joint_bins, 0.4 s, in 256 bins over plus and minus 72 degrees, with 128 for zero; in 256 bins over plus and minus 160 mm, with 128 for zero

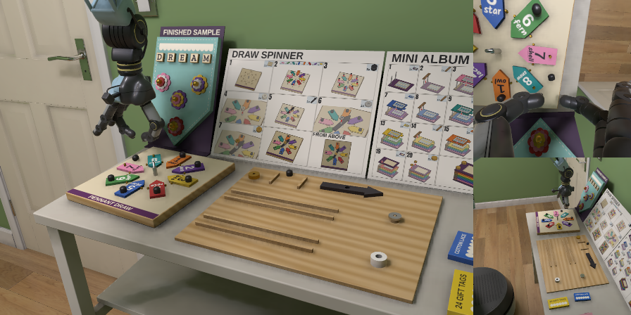R joints -4 57 3 88 3 34 -78, 802 92 80, 1 7 -100, 15 99 7, 25, tips 0 -26 158, 30 119 162, 0 23 160, -30 125 157. Torso joints 638. Camera -135 -589 495, 84 36 -40, 36 -93 -8

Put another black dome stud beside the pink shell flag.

127 128 125 128 136 130 143 42 128 128 128 128 128 128 128 128 128 128 128 128 128
